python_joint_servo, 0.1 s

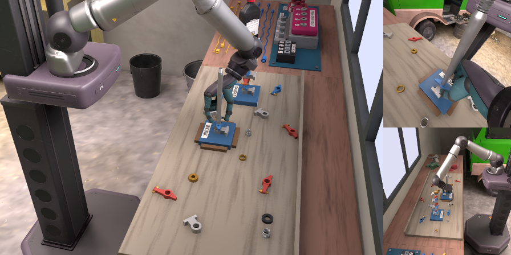R joints -12 63 20 79 148 -85 28, 476 100 94, 15 -34 -93, -91 -41 0, 20, tips 15 22 124, 15 72 125, 7 44 73, -10 40 64, -21 39 59. Torso joints 704. Base. Camera 661 -987 864, -20 78 -59, 97 24 0
arm.servo_j([-0.214, 1.102, 0.356, 1.374, 2.578, -1.478, 0.490])
arm.gripper.move(0.020)
arm.move_thumb(0.015, 0.022, 0.124)
arm.move_index(0.015, 0.072, 0.125)
arm.move_middle(0.007, 0.044, 0.073)
arm.move_ring(-0.010, 0.040, 0.064)
arm.move_little(-0.021, 0.039, 0.059)
torso.move(0.704)
base.move(0.000, 0.000, 0.000)

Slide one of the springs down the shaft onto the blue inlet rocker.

arm.servo_j([-0.250, 1.082, 0.377, 1.317, 2.582, -1.555, 0.470])
arm.move_thumb(0.015, 0.023, 0.124)
arm.move_middle(0.007, 0.044, 0.074)
arm.move_ring(-0.010, 0.040, 0.066)
arm.move_little(-0.021, 0.039, 0.060)
